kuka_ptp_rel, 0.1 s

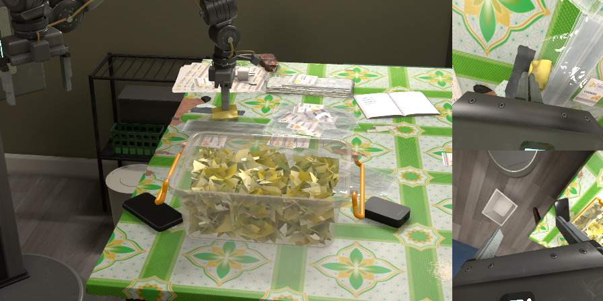R joints 149 -11 -131 94 -29 54 -156, 456 36 308, 0 0 -100, 0 100 0, 110. L joints -14 122 -51 111 -19 12 -26, 232 659 29, 0 0 -100, 74 -68 0, 2. Torso joints 616. Camera 1814 -474 890, -72 52 -46, 59 81 -2

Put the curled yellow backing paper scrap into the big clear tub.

R: PTP_REL {A1 0.01, A2 -0.17, A3 0.03, A4 -0.20, A5 -0.03, A6 0.14, A7 0.04}
L: PTP_REL {A1 0.82, A2 1.07, A3 -0.54, A4 0.22, A5 0.00, A6 1.03, A7 0.01}
L: GRIP(0.4)
